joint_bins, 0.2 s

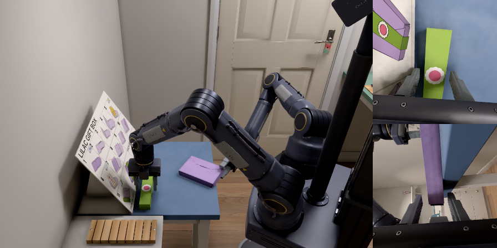R joints 46 76 28 120 54 40 -86, 325 9 15, 5 100 0, 0 0 -100, 46. L joints 1 40 -5 90 -22 50 -49, 517 259 36, 0 0 -100, -85 -53 0, 54. Torso joints 471. Base. Camera -30 903 880, 42 -71 -56, -86 -52 1

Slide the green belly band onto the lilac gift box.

128 128 128 129 128 127 127 97 129 131 128 128 127 124 128 126 128 128 128 128
